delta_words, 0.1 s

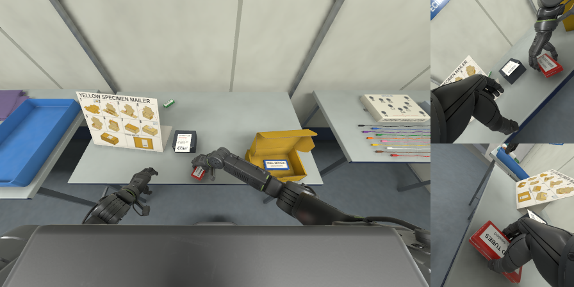R -72 710 296, 0 100 0, -93 0 38, 52, tips 14 10 105, 18 76 107, 3 73 105, -11 73 102, -23 80 90. L -259 603 191, 3 98 21, -14 21 -97, 62, tips 13 -2 104, 18 -76 105, 3 -77 105, -10 -77 102, -23 -79 90. Base. Head 0 57. Camera 1527, 0 84 54, 100 0 0

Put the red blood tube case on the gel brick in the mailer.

R right 2 up 53 near 1 tipaway 0 close 15t498516498i500498501m501488498r501497500l500500500 L tipaway 0 open 1t500500500i500499500m500500500r500499499l499499500 B500500500
